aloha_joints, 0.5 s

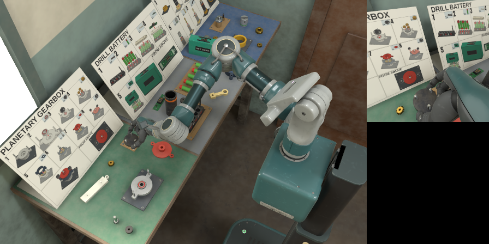R joints 99 22 -107 111 -140 82 -22, 587 50 122, 45 44 -77, 71 -71 0, 31, tips 15 15 124, 15 78 125, 6 45 63, -10 42 56, -22 41 51. Torso joints 667. Base. Camera 48 621 1265, 29 -51 -81, -88 -47 -2
[1.733, 0.388, -1.876, 1.940, -2.437, 1.432, -0.393, 0.33, 0.015, 0.015, 0.124, 0.015, 0.078, 0.125, 0.006, 0.045, 0.063, -0.010, 0.042, 0.056, -0.022, 0.041, 0.051, 0.667, 0.000, 0.000, 0.000]

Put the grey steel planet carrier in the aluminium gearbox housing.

[1.778, 0.466, -1.887, 2.036, -2.461, 1.135, -0.620, 0.17, 0.016, 0.029, 0.122, 0.016, 0.063, 0.123, 0.006, 0.044, 0.063, -0.010, 0.042, 0.056, -0.021, 0.041, 0.052, 0.667, 0.000, 0.000, 0.000]
